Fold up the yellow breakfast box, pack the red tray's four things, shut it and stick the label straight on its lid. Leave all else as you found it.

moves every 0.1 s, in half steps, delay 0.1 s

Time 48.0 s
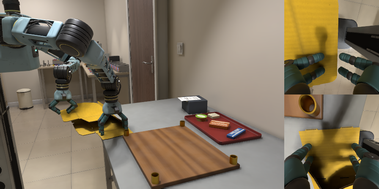C514 R458596480500600500408500460097t519443631i519556631m481556631r481442631e444495420 L389587514492600497410492458029t519522609i519477609m481477609r481523609e384523590

Rt500497500
hold
hold
Ri500501500
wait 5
Ri500501500r500501501 Lm500499500
hold
hold
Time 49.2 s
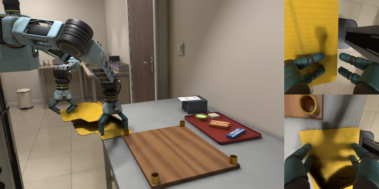C514 R459596480500600500408500460098t519442631i519557631m481557631r481443631e444495420 L389587514492600497410492458029t519522609i519477609m481477609r481523609e384523590

Ri500501500
Ri500501500
hold
Rt501500500
hold
Rt500501500
Rr500500501
Ri500501500 Li500501500
Rt500501500r500499500 Lm500500501
hold
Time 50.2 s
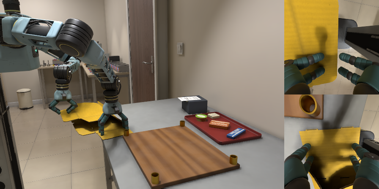C514 R459596480500600501408500460099t519442631i519557631m481558631r481443631e444495420 L389587514492600497410492458028t519522609i519478609m481478609r481523609e384523590

hold
Rt500502501 Li500499500
Ri500501501 Lm500499500
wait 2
Rt499502500
hold
L500500498
Rm500500499r500498500 L498500498m500500501
Lm500501500
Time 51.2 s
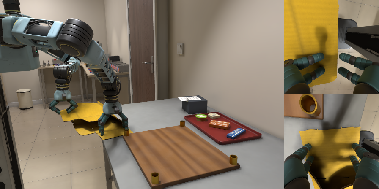C514 R459596480500600500408500460098t518443631i519557631m481558631r481443631e444495420 L389587514492600497410492458029t519522609i519477609m481477609r481523609e384523590

Ri500501500m500499500 Lm500501500
Rt500501500
hold
Rt501501500 Lm500499500
L502500500t500502500i500498500m500497500r500502500
L511470502500498500500t500506503i500494504m500493504r500506503
L524428505500496500500i500493505m500492505
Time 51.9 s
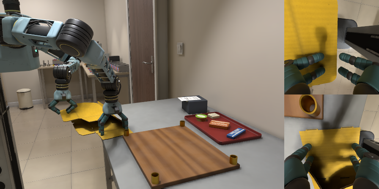C514 R459596480500600500408500460098t519443631i519557631m481557631r481443631e444495420 L389587514492600497410492458031t519524609i519477609m481477609r481523609e384523590

L537392511500494500500i500493505m500492505r500504503
Rt500500501 L546372515500494500500t500501501i500498501e526442517
L558370523
L567372529i500501499
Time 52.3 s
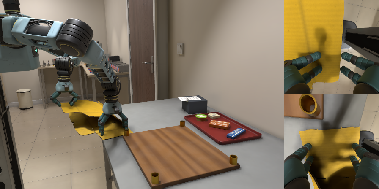C514 R459596480500600500408500460098t519443631i519557631m481557631r481443631e444495420 L394572515493600496411492455041t519528612i519471613m481470614r481528612e387515593

Rr500498499 L581382539m500500499
L591390545m500502499
Rm500500501 L602398551m500502499
Ri500502500 L607406554m500502499
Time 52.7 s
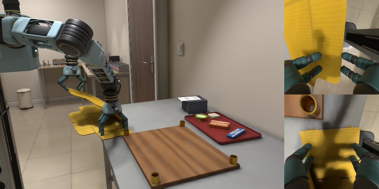C514 R459596480500600500408500460098t519443631i519557631m481557631r481442631e444495421 L406554521493600496411491455040t519528612i519471613m481470614r481529613e389506596

L614416557m500501499
Rr500501501 L618424560
L623434563502498498500t500501501
L627444564503498495500
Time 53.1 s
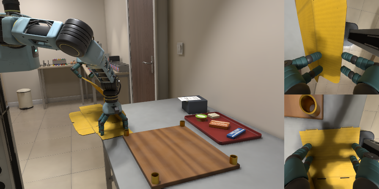C514 R459596480500600500408500460098t519443631i519557631m481557631r481441631e444495420 L423541530492600496411491455040t519528612i519471613m481472613r481528613e391499597

Rt499499500r500502500 L628448566505500493500
L627450564506500491500e524450479
R498516498 L607450556506500489500e517454484
R496512501500498500500t500499499 L578450543506500491500t500499500e512448489
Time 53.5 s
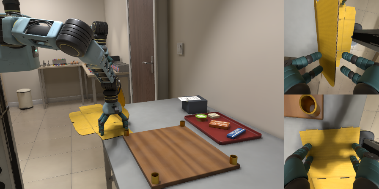C514 R459596480500600500408500460098t518443631i519558631m481558631r481442631e444495420 L442533539495600497411494455041t519529613i519471613m481472613r481528613e394492594

R495506505500496500500 L518458519e496456509
R493498507500494500500 L453470491502500498500t500499499e486470521
R492488512500494500500m500499500e501502506 L400480469498500502500e473472536
R493480516500492500500e504492507 L369488457497500507500e471476537
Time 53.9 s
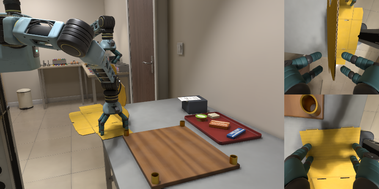C514 R459596480500600500409500459099t519443631i519558631m481558631r481443631e444495421 L445527542498600499411497455040t519528613i519471613m481472613r481528613e393487597

R490474520i500499500r500501501 L358494453496508509500e472480532
R490472522500494500500 L356500454498522511500e480492522
R486478531t500500501r500499500 L376510460500556510500
R484486540500496500500r500499500 L404524469502592510500
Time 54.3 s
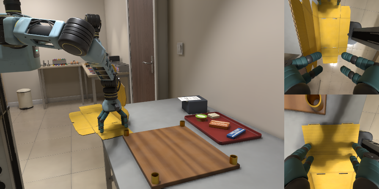C514 R458592483500600500410500456099t519442631i519558631m481557631r481443631e445493422 L424526535495600498409494460040t519528612i519472613m481472613r481528613e389484601

R479494547 L432536479504624509500e509498492
R476498552 L452544485506640507500e513496485
R474500552 L463544489505648505500
R474502552 L465546491507650505500
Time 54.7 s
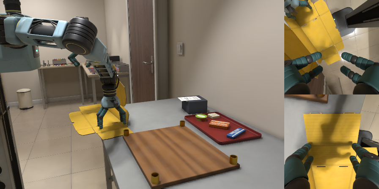C514 R455591490499600499411499454099t519442631i519558631m481557631r481442631e447494428 L414531532492600505402491520040t519528612i519471613m481472613r481528613e390484599

R474500552 L468544492507650505500
R474500552 L468544492507650505500
R473500550 L470544492505650505500e506512491
R474502552 L470544492505650505500e503508495
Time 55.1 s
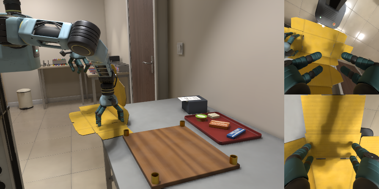C514 R451591498499600500411499454099t519442631i519558631m481557631r481442631e448495435 L409538531497599513446487583040t519528612i519471613m481472613r481528613e392487597

R474502552 L468546492505650503500
R474502552e502508549 L468546492507650503500
R474500552e500508551 L470546492507650503500
R473500550e499504547 L475544489507650503500
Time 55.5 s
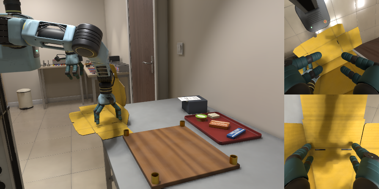C514 R448592506499600499411499454099t519442631i519558631m481557631r481442631e448497442 L405545530507599515522484596040t519528612i519471613m481472613r481528613e392488597

R475508546 L481552488507638503500
R480516541 L489560486506620501500
R486530529 L492570489507586496500e498532500
R491540518 L491576496507552493500e497544496
